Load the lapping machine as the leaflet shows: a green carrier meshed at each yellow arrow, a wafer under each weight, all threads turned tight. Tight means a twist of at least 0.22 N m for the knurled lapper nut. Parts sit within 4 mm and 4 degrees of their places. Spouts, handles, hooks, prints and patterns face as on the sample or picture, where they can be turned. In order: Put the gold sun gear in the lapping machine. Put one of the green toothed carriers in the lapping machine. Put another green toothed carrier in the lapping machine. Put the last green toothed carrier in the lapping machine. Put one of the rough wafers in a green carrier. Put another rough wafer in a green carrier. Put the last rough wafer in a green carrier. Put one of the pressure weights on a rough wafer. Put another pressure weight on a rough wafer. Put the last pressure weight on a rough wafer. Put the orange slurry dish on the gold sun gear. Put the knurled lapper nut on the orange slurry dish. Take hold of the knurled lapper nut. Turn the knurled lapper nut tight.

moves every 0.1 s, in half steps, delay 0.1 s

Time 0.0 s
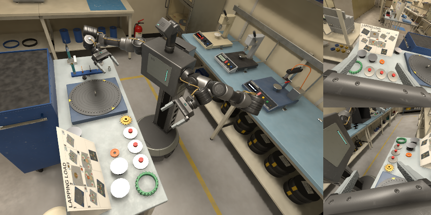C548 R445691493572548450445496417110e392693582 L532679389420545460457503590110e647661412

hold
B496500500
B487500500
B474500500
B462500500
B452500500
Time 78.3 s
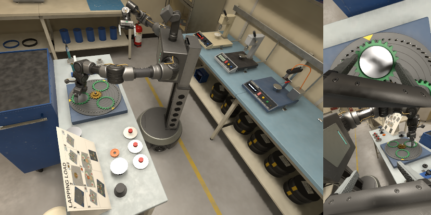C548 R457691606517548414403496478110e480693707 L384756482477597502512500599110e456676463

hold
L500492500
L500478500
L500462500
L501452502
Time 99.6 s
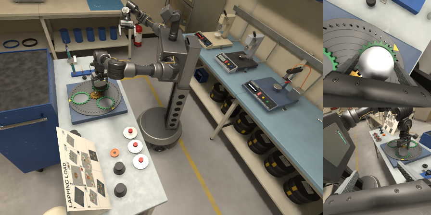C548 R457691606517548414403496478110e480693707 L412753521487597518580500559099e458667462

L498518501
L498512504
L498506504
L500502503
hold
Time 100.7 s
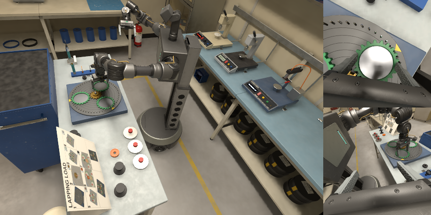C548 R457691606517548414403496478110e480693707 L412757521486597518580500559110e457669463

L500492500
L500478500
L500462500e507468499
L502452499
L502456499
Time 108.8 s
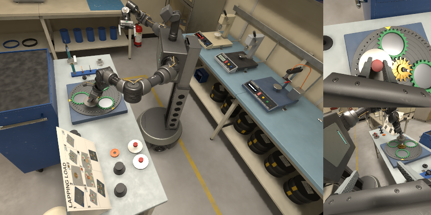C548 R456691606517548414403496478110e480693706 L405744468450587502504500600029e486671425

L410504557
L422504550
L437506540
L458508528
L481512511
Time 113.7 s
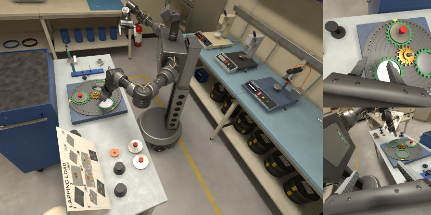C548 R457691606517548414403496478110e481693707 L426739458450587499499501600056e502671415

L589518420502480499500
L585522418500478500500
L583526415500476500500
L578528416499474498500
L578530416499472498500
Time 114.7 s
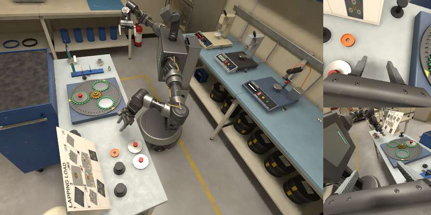C548 R457691606517548414403496478110e481693707 L468751417455586479458500591056e553688405

L589514425500468500500e590496521
L587510430500470500500e589488522
L576506441500476500500e573480522
L556502458500482500500
L535502476500488500500
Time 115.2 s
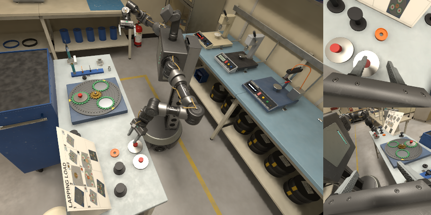C548 R457691606517548414403496478110e481692707 L489754399461587469437500577056e576688410

L517500489
hold
L502500499
hold
hold
hold
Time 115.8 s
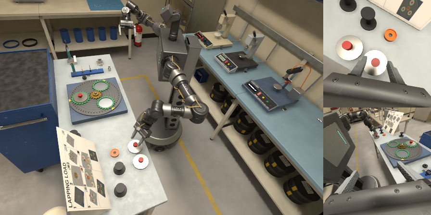C548 R457691606517548414403496478110e481692707 L494754396463587467433500574056e580687412

hold
hold
L498502501
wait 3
L496510498
L495524497499498498500
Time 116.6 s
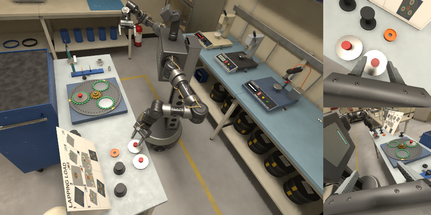C548 R457691606517548414403496478110e481692707 L494754396463587467433500574056e580687412

L493540495
L495548497
L499546498
L500538500
L501522502
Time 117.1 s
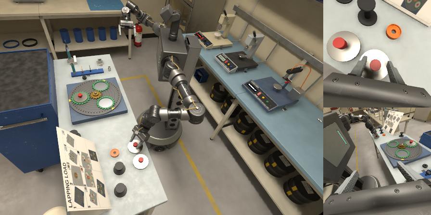C548 R457691606517548414403496478110e481692707 L493765395464587466432501573056e577688411

L500512500
hold
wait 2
L500500500500500500460
L498500501500500500460
L498500501500500500460
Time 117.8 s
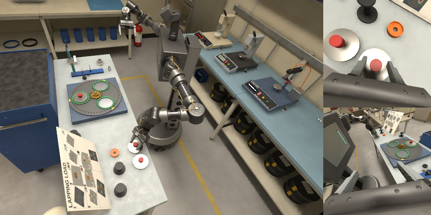C548 R457691606517548414403496478110e481692707 L493767395464587466432501573056e577688411

hold
hold
hold
L502498499500500500460
hold
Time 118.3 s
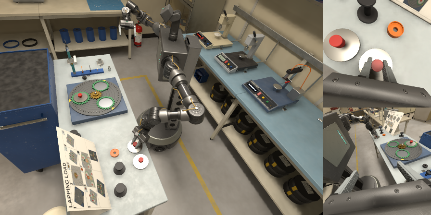C548 R457691606517548414403496478110e481692707 L493767395464587466432500573029e577688411

L498498501
L498490504500502500500e503504500
L494480508e500504497
L480474522498508501500
L466472544498514501500
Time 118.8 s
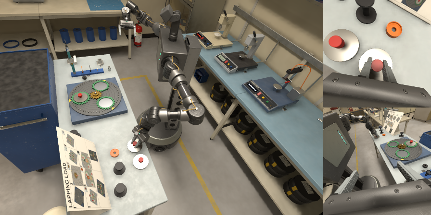C548 R457691605517548414403496478110e481693707 L492765396463587466433500574029e577689411

L453468565500522500500
L442466577500528500500
L433466588500532500500
L429466593500534500500
L429464593500534500500
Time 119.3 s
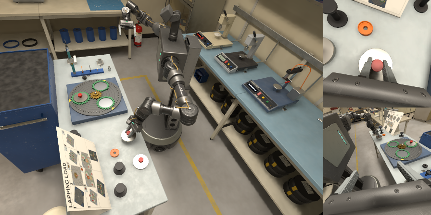C548 R457691606517548414403496478110e481693707 L478759413457587475451501587029e565687407

L429462593498534501500
L429460593500534503500
L429458593501534502500
L429456593500534500500
L431458592500532500500e394480511
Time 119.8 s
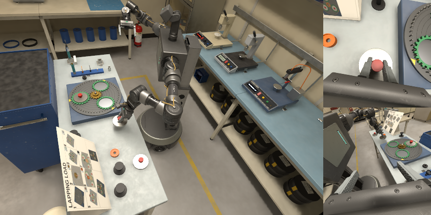C548 R457691606517548414403496478110e481693707 L461750436452587489478500598029e542685405

L431468595498532501500e396478517
L431480595498532501500e397482521
L430492598500530500500e395486528
L429496596501528502500e396486535
L434498589500526500500
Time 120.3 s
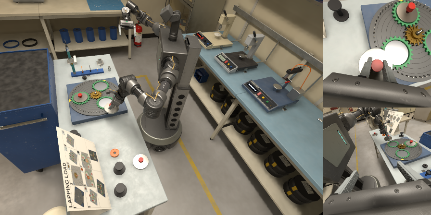C548 R456691606517548414403496478110e481693707 L443746460450587502505500600029e515681409

L442498580498522501500
L453500568500518500500
L466504550501512502500
L481508527501506502500
L495512509
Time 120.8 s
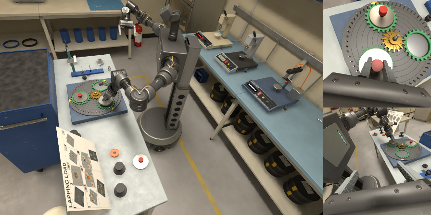C548 R456691606517548414403496478110e481693707 L430748477451587510521501598029e495680418

L503508500
L504502499
L503498500
hold
hold
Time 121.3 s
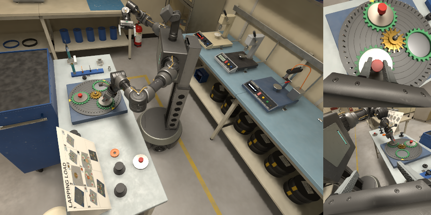C548 R456691606517548414403496478110e481693707 L429750477451587510521501598029e494682418

hold
hold
hold
L503494500
L504494499
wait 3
L503500500
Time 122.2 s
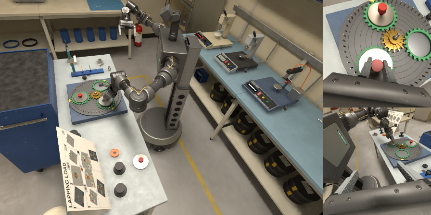C548 R456691606517548414403496478110e481693707 L430750477451587510521501598029e494682418

L503508500
L503514500
L503514500
L501508502
L501504502
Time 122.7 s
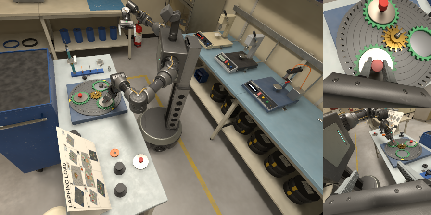C548 R456691606517548414403496478110e481693707 L430754477451587510521501598029e494684418

hold
hold
hold
L501498502500502500527
hold
hold
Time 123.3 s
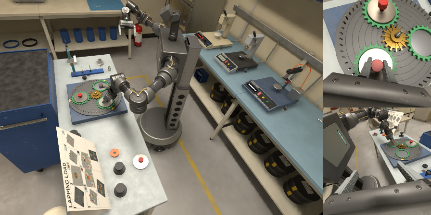C548 R456691606517548414403496478110e481693707 L429754477451587511522500598035e494684418

hold
L502502499
hold
L502494499
L500480500
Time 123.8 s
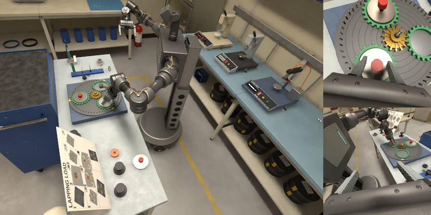C548 R457691606517548414403496478110e481693707 L430754477451587511522500598056e495684418

L502464499
L503452497500498500500
L513452481500494500500
L531460456500490500500
L549476430500484500500e568486466
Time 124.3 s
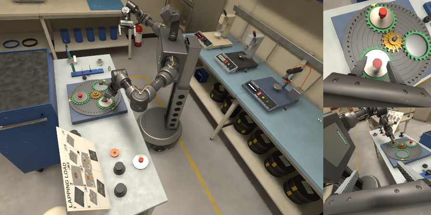C548 R456691606517548414403496478110e481693707 L431745475451587509519500598056e496680417

L560486410500478500500
L567494402500474500500
L570500400500472500500
L570502400500468500500
L568504401500468500500
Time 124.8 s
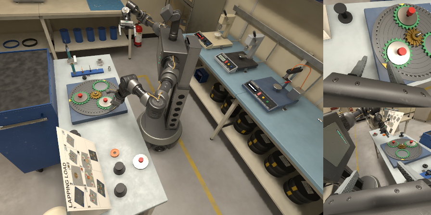C548 R457691606517548414403496478110e481692707 L447742452450586499499500600056e518680408

L570508400499468498500
L570510400499466498500
L568510401500466500500
L567510402500466500500e598520504
L563510408500468500500e585520507
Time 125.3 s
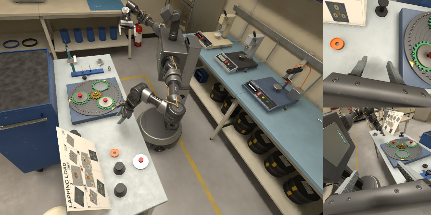C548 R457691606517548414403496478110e481692707 L464744427452586485471500596056e545684405

L557512418500470500500
L553512424500472500500
L555514425500472500500e561486514
L558514420499470498500e558476514
L565514409499468498500
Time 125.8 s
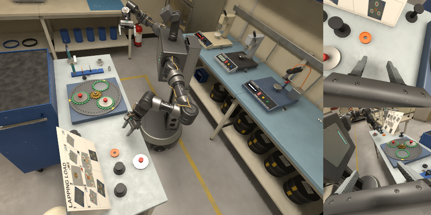C548 R457691606517548414403496478110e481693707 L478747407457587474447500585056e564686407

L568516404500466500500
L571518401498464501500
L571518404498466501500
L568516407500468500500
L561514417500472500500e529506512
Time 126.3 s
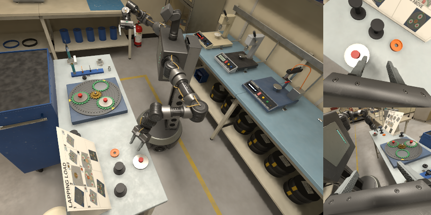C548 R457691606517548414403496478110e481692707 L496752383467587463425500566056e578683411

L553512432500476500500
L535510455500484500500
L518504475500490500500
L507502489
hold
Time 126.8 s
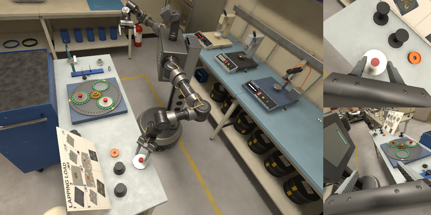C548 R457691606517548414403496478110e481693707 L505754370473587458416499554056e582684413

hold
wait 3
L498502501
hold
hold
hold
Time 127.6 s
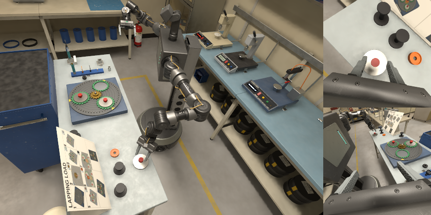C548 R457691606517548414403496478110e481693707 L505754370473587458416500554056e582684413

L497510497
L496522495497500500500
L496538495
L497548497
L499546498
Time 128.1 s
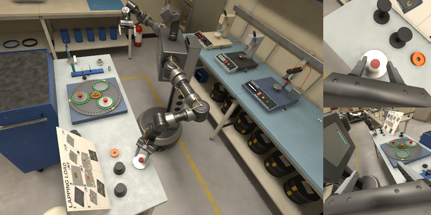C548 R457691606517548414403496478110e481693707 L505760369473586457416501554056e581684412

L500538500
L501524502
L500512500
hold
hold
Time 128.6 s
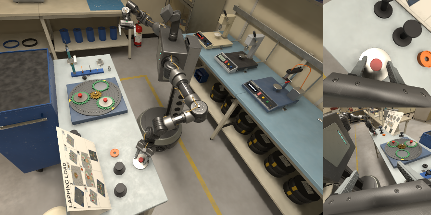C548 R457691606517548414403496478110e481693707 L504767369473586457416500554056e580685412

hold
L501500502500500500460
L501500502500500500460e506510500
L500500500500500500460e503508500
L500500500500500500460
L498500501500500500466
hold
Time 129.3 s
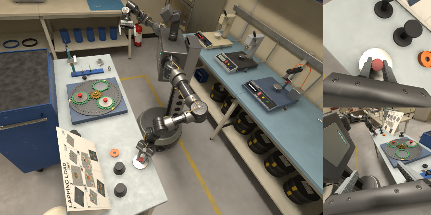C548 R457691606517548414403496478110e481692707 L505767369473586457416501554029e580686412

L497494503
L495486504500502500500
L486478514500506500500
L471474534500512500500
L457472557498518501500
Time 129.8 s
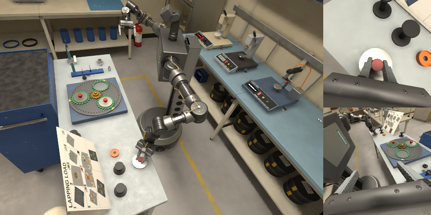C548 R456691605517548414403496478110e481692707 L503766370473587458417501555029e580686412

L444466576498524501500
L436466585500528500500e473502489
L429468593501530502500
L426470596500532500500
L427470600498534501500
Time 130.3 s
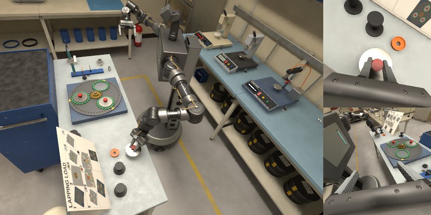C548 R457691606517548414403496478110e481692707 L490759387465587464429500571029e574685410

L427468600498534501500
L430468600500534500500
L430468600500534500500
L433468603501534502500
L436468604501534502500
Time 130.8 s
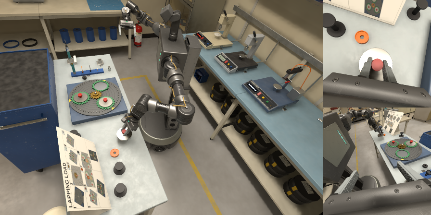C548 R457691606517548414403496478110e481692707 L472753412456587476453501588029e557684406

L437466602498534501500
L437466605498532501500
L440466605500532500500
L444466607500532500500
Re500502500 L447466608500532500500e398482518
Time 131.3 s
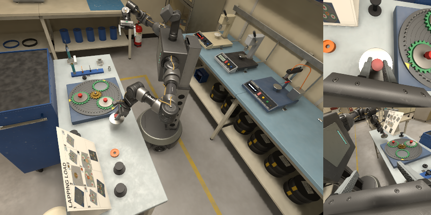C548 R456691606517548414403496478110e481692707 L456746438451587489479501598029e534684405

L451466609500530503500e398468525
L453466612500530503500e402454530
L459470616500532500500e403440540
L463474617500532500500e405436549
L464482616500530500500e407446554
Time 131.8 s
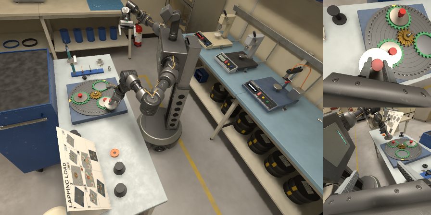C548 R456691606517548414403496478110e481692707 L443739465450586503506501600029e508676412

L463492615500528500500e405466561
L457502614500526500500e405484564
L449512608501522502500e410498567
L443516603501518502500e413506573
L436520598501514502500e417512578
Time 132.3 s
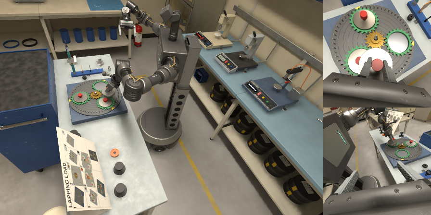C548 R456691606517548414403496478110e481692707 L432739493452587514529501596029e484668427

L435520591501512502500e428514573
L436520582e435524572
L443518569501504502500
L451516557
L467514535
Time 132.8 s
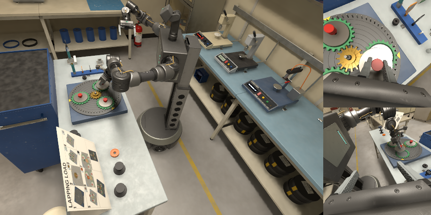C548 R456691606517548414403496478110e481692707 L416746515453586518538501593029e466673446

L483514517
L497512503500500500500
L502508496
hold
hold
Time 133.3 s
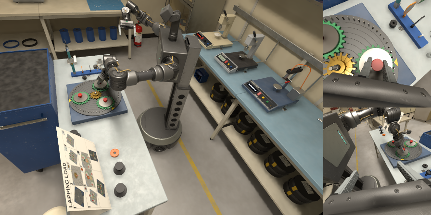C548 R456691606517548414403496478110e481692707 L411750520453586519538500592029e462677451

L503494500
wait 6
L504494499
hold
hold
hold
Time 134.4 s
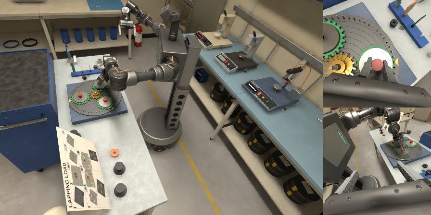C548 R456691606517548414403496478110e481692707 L412750520453586519538500592029e463677450

L501500502498500501500
L501506502497500503500
L503512500
L503514500
L503510500
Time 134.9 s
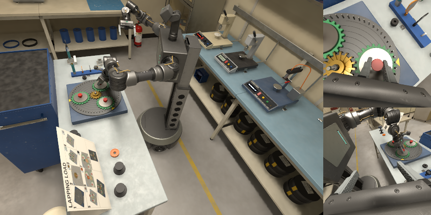C548 R456691606517548414403496478110e481692707 L412753520453586518538502592029e462678451

L501502502
hold
hold
L502496499
L502496499
L502500499500500500540
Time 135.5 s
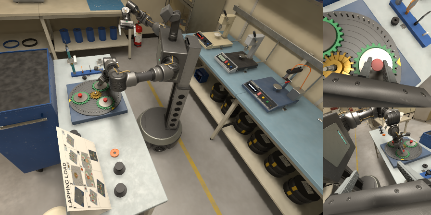C548 R456691606517548414403496478110e481692707 L412754520453586518538502592029e462679451

L501500502498500501540
L501498502497500500540
L503498500499500498532
L500496500
L502488499
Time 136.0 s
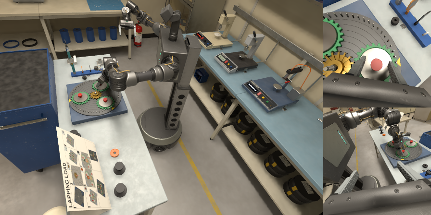C548 R457691606517548414403496478110e481692707 L412754520453586517538502592071e462679452

L502476499
L503464497
L505460493
L518466475500498500500
L533478452500496500500
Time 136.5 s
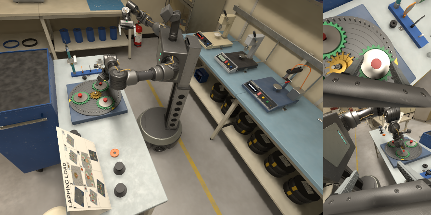C548 R457691606517548414403496478110e481692707 L412748520453586518538502592074e462675451

L549482428500494500500
L558484410500492500500e562486422
L563486400500488500500e572486418
L563490398500486500500e581494416
L559494396500482500500e583498425
